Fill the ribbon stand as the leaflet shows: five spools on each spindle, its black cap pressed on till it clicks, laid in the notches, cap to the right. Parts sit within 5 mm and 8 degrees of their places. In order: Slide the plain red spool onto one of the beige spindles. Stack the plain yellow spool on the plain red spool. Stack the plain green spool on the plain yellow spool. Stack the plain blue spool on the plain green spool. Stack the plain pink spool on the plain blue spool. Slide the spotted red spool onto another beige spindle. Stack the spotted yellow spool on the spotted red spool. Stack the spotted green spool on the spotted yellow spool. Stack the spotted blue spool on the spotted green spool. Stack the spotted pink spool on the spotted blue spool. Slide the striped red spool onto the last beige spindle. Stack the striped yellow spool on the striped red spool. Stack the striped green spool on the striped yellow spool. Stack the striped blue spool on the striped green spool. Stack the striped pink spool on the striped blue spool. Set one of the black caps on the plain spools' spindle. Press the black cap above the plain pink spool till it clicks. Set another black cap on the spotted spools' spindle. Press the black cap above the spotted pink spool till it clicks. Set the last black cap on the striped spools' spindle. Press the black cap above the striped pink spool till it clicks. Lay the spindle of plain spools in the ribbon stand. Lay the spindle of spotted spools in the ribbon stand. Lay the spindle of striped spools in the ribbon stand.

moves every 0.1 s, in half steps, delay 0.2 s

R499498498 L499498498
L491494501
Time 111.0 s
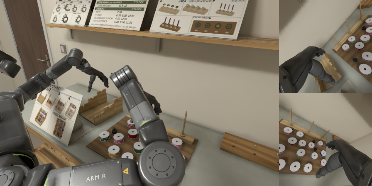C525 R504594398500600500576500565096t515488623i521606624m504606625r487607622l472604602e512572312 L439598474500600500424500436096t515512623i521394624m504394625r487393622l472396602e354590472

L478488511
L461478521
L446472531
L436468538
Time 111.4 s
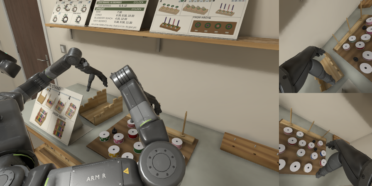C525 R504594398500600500576500565096t515488623i521606624m504606625r487607622l472604602e512572312 L436597476500600500424500436096t515512623i521394624m504394625r487393622l472396602e352590472

L435468539
L444474532
L460480524
L478486511
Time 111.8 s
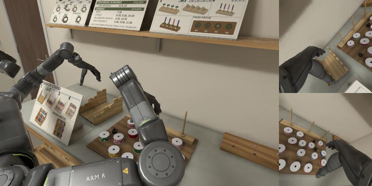C525 R504594398500600500576500565096t515488623i521606624m504606625r487607622l472604602e512572312 L424591484500600500424500436096t515512623i521394624m504394625r487393622l472396602e342588470

L491492501
hold
hold
R499498496
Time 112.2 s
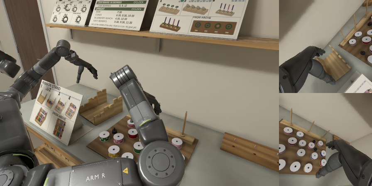C525 R504594398500600500576500565096t515488623i521606624m504606625r487607622l472604602e512572312 L419589486500600500423500436096t515512623i521394624m504394625r487393622l472396602e338588469

hold
hold
L501496494
hold
hold
L499496496
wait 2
B501496499
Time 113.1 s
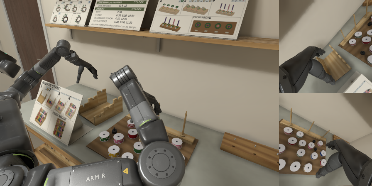C525 R504594398500600500576500565096t515488623i521606624m504606625r487607622l472604602e512572312 L420589486500600500424500436096t515512623i521394624m504394625r487393622l472396602e338588470

B505484497
B510469494
B513456492
B516447490
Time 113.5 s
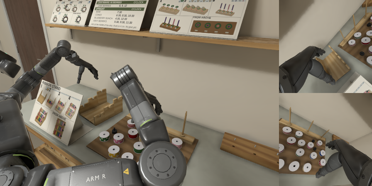C525 R506593396501600499577500564096t515488623i521606624m504606625r487607622l472604602e514572310 L422589485501600499423500436096t515512623i521394624m504394625r487393622l472396602e341587468

B517444490
B516447490
B513454492
B510466494
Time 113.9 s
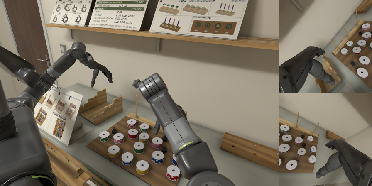C525 R530594378500600500579500562096t515488623i521606624m504606625r487607622l472604602e531572294 L448588469499600500421500438096t515512623i521394624m504394625r487393622l472396602e363587458

B506481496
hold
B500500500
B500499500
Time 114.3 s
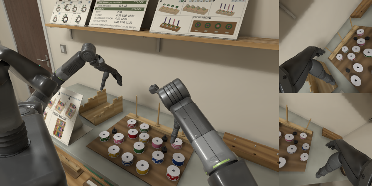C525 R541594369500600500580500561096t515488623i521606624m504606625r487607622l472604602e543572284 L461588461499600500420500440096t515512623i521394624m504394625r487393622l472396602e377587450

B501498500
B501496499
B502495499
B502494499
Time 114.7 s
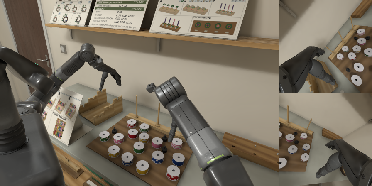C525 R540594370501600500579500561096t515488623i521606624m504606625r487607622l472604602e543572284 L459589462500600500420500439096t515512623i521394624m504394625r487393622l472396602e378587449

B502494499
B502493499
B502493499
B502492498
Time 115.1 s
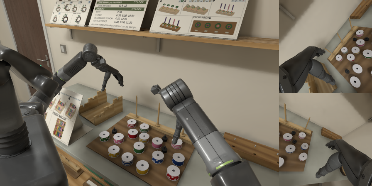C525 R543594368500600500580500560096t515488623i521606624m504606625r487607622l472604602e545572282 L463589460500600500420500440096t515512623i521394624m504394625r487393622l472396602e381587448

B503491498
B503490498
B503490499
B503490498
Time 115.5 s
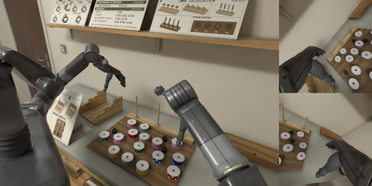C525 R546594365500600500580500560096t515488623i521606624m504606625r487607622l472604602e548572279 L466589458500600500420500440096t515512623i521394624m504394625r487393622l472396602e384587446

B503490498
B503490498
B503489498
B504489498
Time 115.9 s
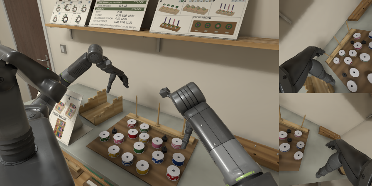C525 R549594362500600500580500560096t515488623i521606624m504606625r487607622l472604602e551572276 L471589455500600500420500441096t515512623i521394624m504394625r487393622l472396602e388587444

B504489498
B503490498
B503490498
B503490498
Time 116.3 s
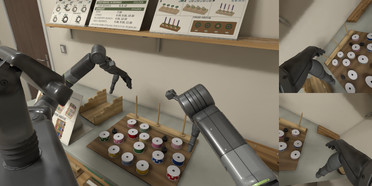C525 R554594359500600500581500559096t515488623i521606624m504606625r487607622l472604602e555572273 L475589452500600500419500441096t515512623i521394624m504394625r487393622l472396602e393587442

B503490498
B503491498
B503491499
B502492499
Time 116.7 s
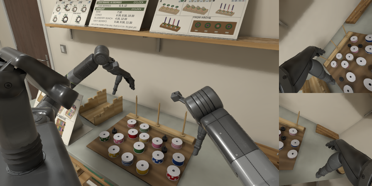C525 R557594355500600500581500559096t515488623i521606624m504606625r487607622l472604602e558572269 L480589449500600500419500441096t515512623i521394624m504394625r487393622l472396602e397587439

B502493499
B502493498
B502494499
B502495499
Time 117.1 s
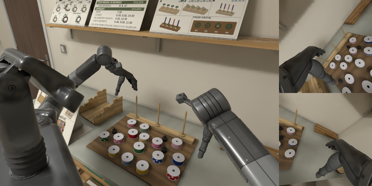C525 R560594353500600500581500558096t515488623i521606624m504606625r487607622l472604602e561572267 L483589447500600500419500442096t515512623i521394624m504394625r487393622l472396602e400587437

B501496499
B501496499
hold
B501498500
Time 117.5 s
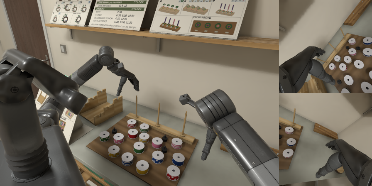C525 R562594351500600500581500558096t515488623i521606624m504606625r487607622l472604602e563572265 L485589445500600500418500442096t515512623i521394624m504394625r487393622l472396602e403587436

hold
hold
hold
hold
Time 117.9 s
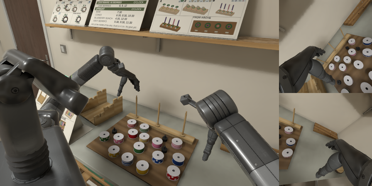C525 R563594351500600500581500558096t515488623i521606624m504606625r487607622l472604602e563572264 L486589445500600500418500442096t515512623i521394624m504394625r487393622l472396602e404587435

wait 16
R496498498501500502500
R493500501504502505500
R488502505508504509500e500500494
R484504509512506514500e500502494
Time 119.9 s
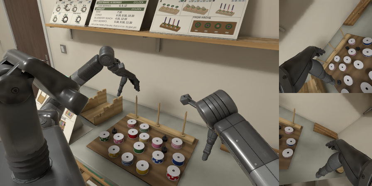C525 R562594351500600500582500558096t515488623i521606624m504606625r487607622l472604602e563572264 L486589445500600500418500442096t515512623i521394624m504394625r487393622l472396602e403587435

R476504512514506517500e500502494
R470506515518508521500e500504494
R466504518520512527500e499498493
R462504520522514532500e501502489
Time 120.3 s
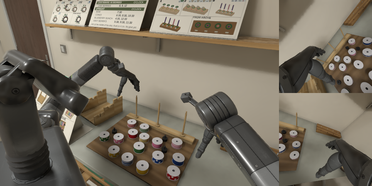C525 R558595354490599509583504555096t515488623i521606624m504606625r487607622l472604602e563573264 L486589445500600500418500442096t515512623i521394624m504394625r487393622l472396602e404588435

R457504521524516537500e501506489
R452500520525518542500e499502490
R447500521524522550500e500502487
R444494521524524556500e500504487
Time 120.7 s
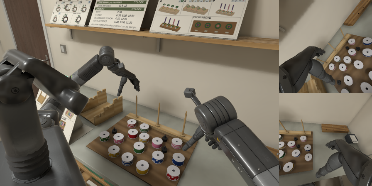C525 R549596359469591526587516547096t515488623i521606624m504606625r487607622l472604602e563573262 L486589445500600500418500442096t515512623i521394624m504394625r487393622l472396602e404587435

R442490521523528562500e499506490
R442486518520530567500e500506484
R442480518518534574500e500506484
R444474514516536581500e501506483
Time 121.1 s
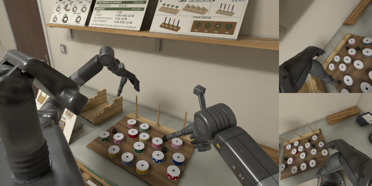C525 R537594365443568547582543537096t515488623i521606624m504606625r487607622l472604602e564574260 L486589445500600500418500442096t515512623i521394624m504394625r487393622l472396602e403588435

R447468508511538587500e501506483
R454464505507538591500e500506482
R459462501503540597500e500506484
R466460500499540601500e500504484
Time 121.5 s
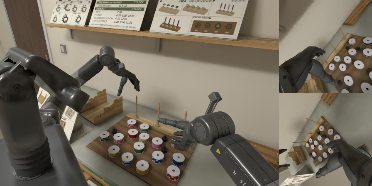C525 R525588370431525568554581524096t515488623i521606624m504606625r487607622l472604602e564575257 L486589446500600499419499442096t515512623i521394624m504394625r487393622l472396602e403587435

R475458495493540606500e501504486
R482458491489540611500e500506484
R497496490501500502500 B500500500
R495496491 L497500490
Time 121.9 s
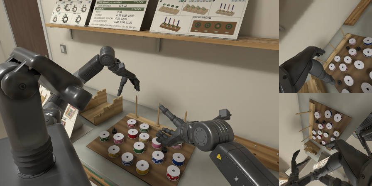C525 R521582373441495580516597517096t515488623i521606624m504606625r487607622l472604602e563575253 L486589446500600500419500442096t515512623i521394624m504394625r487393622l472396602e403587435

hold
hold
hold
R497496497
R498496504
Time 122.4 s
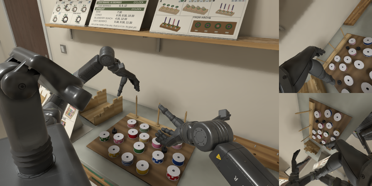C525 R520582373441495580515597517096t515488623i521606624m504606625r487607622l472604602e563575253 L486589446500600500419500442096t515512623i521394624m504394625r487393622l472396602e403587435

R499496508
R502498509
R499498496
Re504522507
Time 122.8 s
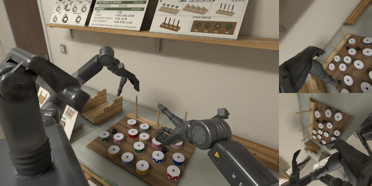C525 R520582374441495580515597518096t515488623i521606624m504606625r487607622l472604602e563575256 L485589445500600500419500442096t515512623i521394624m504394625r487393622l472396602e403587435

Re507552515
Re508574528
R502498496e503576537
Re500576537
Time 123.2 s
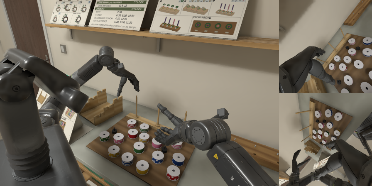C525 R519582374441495580515597518096t515488623i521606624m504606625r487607622l472604602e564580257 L485589445500600500419500442096t515512623i521394624m504394625r487393622l472396602e403587435

Re495576541
Re489580546
Re483580548
R497498497e479578552
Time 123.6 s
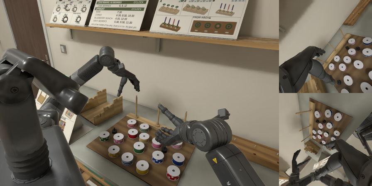C525 R520582374441495580515597517096t515488623i521606624m504606625r487607622l472604602e564595264 L486589445500600500418500442096t515512623i521394624m504394625r487393622l472396602e403587435

Re473576557
Re466574562
Re459572569
Re453566571
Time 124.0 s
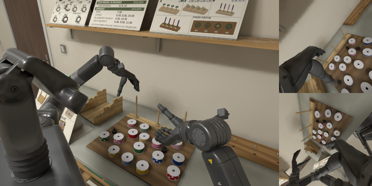C525 R520582374441495580515597518096t515488623i521606624m504606625r487607622l472604602e560611275 L485589445500600500419500442096t515512623i521394624m504394625r487393622l472396602e403587435

Re445560575
Re440552577
Re434544580
R497498497e445528565
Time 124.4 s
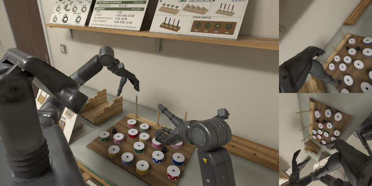C525 R520582374441494580515597518096t515488623i521606624m504606625r487607622l472604602e551625289 L485589445500600500419500442096t515512623i521394624m504394625r487393622l472396602e403587435

Re470512536
hold
hold
R499482498508500504500e508496494
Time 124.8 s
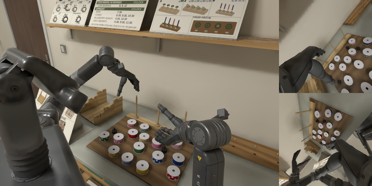C525 R520582374441494580515597518096t515488623i521606624m504606625r487607622l472604602e541631301 L485589445500600500419500442096t515512623i521394624m504394625r487393622l472396602e403587435

R497468503516500507500e513496484
R497452505524502513500e519494476
R498442504530502517500e519494470
R499436498534502518500e520496470
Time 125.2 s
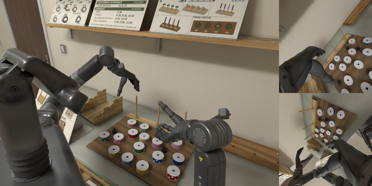C525 R519578375441487580511596525096t515488623i521606624m504606625r487607622l472604602e542631300 L485589445500600500419500442096t515512623i521394624m504394625r487393622l472396602e403587435

R502432493535504517500e518496469
R502434490534504518500e520494468
R505432488534502518500e518492469
R506434482534500518500e511498475
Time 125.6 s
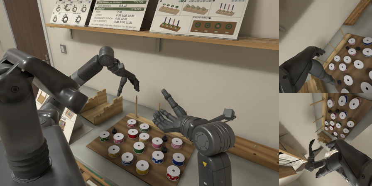C525 R520564375446462575501589546096t515488623i521606624m504606625r487607622l472604602e546630294 L485589445500600500419500442096t515512623i521394624m504394625r487393622l472396602e403587435

R506434479533502517500
R508436475533502517500e491512502
R511436473534502518500e496508495
R513436468534500518500e496508495
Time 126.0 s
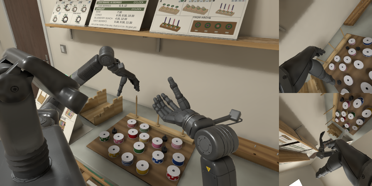C525 R521550371453439564491576565096t515488623i521606624m504606625r487607622l472604602e548629289 L486589445500600500419500442096t515512623i521394624m504394625r487393622l472396602e403587435

R514438464532500520500e498506494
R516440460532500520500e499506493
R516442457534500518500
R518444453534500518500e490512506
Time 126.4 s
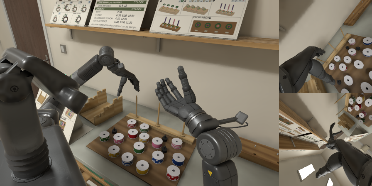C525 R524537365463421548482557580096t515488623i521606624m504606625r487607622l472604602e547630289 L485589445500600500419500442096t515512623i521394624m504394625r487393622l472396602e403587435

R518446450532500520500e497506497
R519448448532500520500e497506497
R522452445533500517500e496506495
R522458445533500517500e498506494
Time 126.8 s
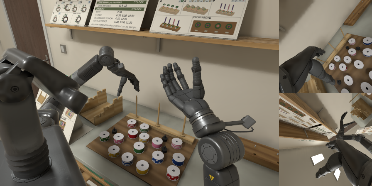C525 R528525355475408529476535591096t515488623i521606624m504606625r487607622l472604602e547632288 L485589445500600500419500442096t515512623i521394624m504394625r487393622l472396602e403587435

R522462445530500517500
R518470453524498513500 L500498497
R513478463519498510500e497504503
R508488478511500507500e502500493
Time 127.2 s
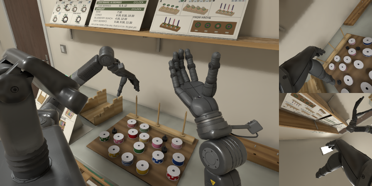C525 R533516344486401508473512596096t515488623i521606624m504606625r487607622l472604602e546633287 L485589445500600500419500442096t515512623i521394624m504394625r487393622l472396602e403587435

hold
hold
hold
hold
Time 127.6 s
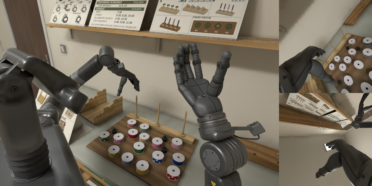C525 R535514340490401502472504596096t515488623i521606624m504606625r487607622l472604602e546633287 L486589445500600500419500442096t515512623i521394624m504394625r487393622l472396602e403587435

hold
hold
R499496493
hold
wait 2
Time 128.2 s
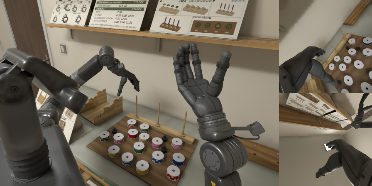C525 R534514340489401502472505596096t515488623i521606624m504606625r487607622l472604602e546633287 L486589445500600500419500442096t515512623i521394624m504394625r487393622l472396602e403587435

hold
Lr500502500
Li501500500m501500500r500520501l501508504
Li502500500r501552487l503537506
Li502500500m502500500r502562458l507561486
Lr502542447l506554460
Lr502515460l505527455
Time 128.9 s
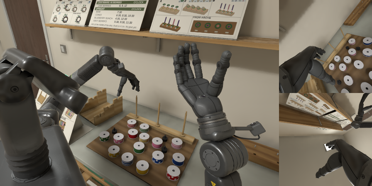C525 R534514340489401502472505596096t515488623i521606624m504606625r487607622l472604602e546633287 L485589445500600500419500442096t515512623i522395624m505394625r488418621l473408608e403587435

Lr501502486l501504474
Lr500500498l500500491
L500500497t500498501i501505501m500503500r500500497l500499495
L502518499497496497500t500495501m500505500r500499497
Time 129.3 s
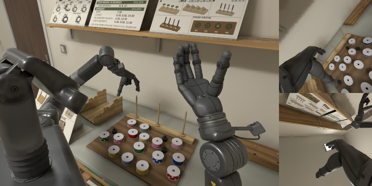C525 R534514340489401502472505596096t515488623i521606624m504606625r487607622l472604602e546633287 L485589445500600500419500442096t515512623i523394624m506394625r490460569l479462565e403587435

L501540502494490492500t500496501m500505500
L502568506490484488500t500496501i500501500m500501500
L505588509486480483500t500499500m500501500
L506598508485476482500
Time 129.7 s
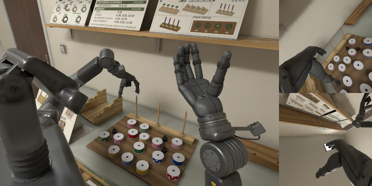C525 R535514340489401502472505596096t515488623i521606624m504606625r487607622l472604602e546633287 L486593446502600498420500439094t515508624i524399625m506398625r490460566l479461560e400589435

L505598509485476482500
L506600508485476482500
L508600509486476480500
L508600509486476480500
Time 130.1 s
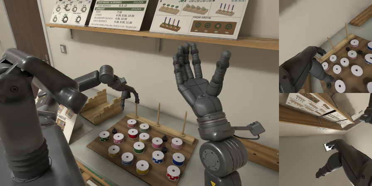C525 R534514340489401502472505596096t515488623i521606624m504606625r487607622l472604602e546633287 L487612448515598489431502428093t515507624i524400625m506399625r490460566l479461560e389592431

L505600509484478482500
L505598509486478483500
L505596509486478483500
L505574506491482486500
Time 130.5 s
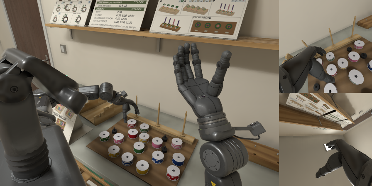C525 R534514340489401502472505596096t515488623i521606624m504606625r487607622l472604602e546633287 L489633450530594482444502417093t515507624i524400625m506399625r490460566l479461560e383593428

L503548503494488490500
L503522500496494495500
L502508499
L502500499500498500500
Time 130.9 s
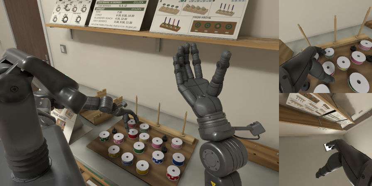C525 R534514340489401502472505596096t515488623i521606624m504606625r487607622l472604602e546633287 L491649451541589479454500411093t515507624i524400625m506399625r490460566l479461560e382596428

hold
hold
hold
hold
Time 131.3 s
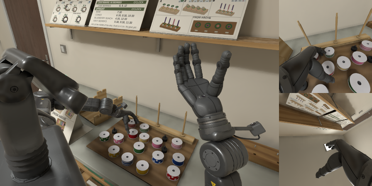C525 R534514340489401502472505596096t515488623i521606624m504606625r487607622l472604602e546633287 L491650451542588479456500410093t515507624i524400625m506399625r490460566l479461560e382597428

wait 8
L502510499t500493500i500506500m500505500
L502526499t500488500i500511500m500511500
L500542497t500487500i500512500m500512500
L500548497t499487500i500512500m500512500
L500540497t499488500i500512500m500512500
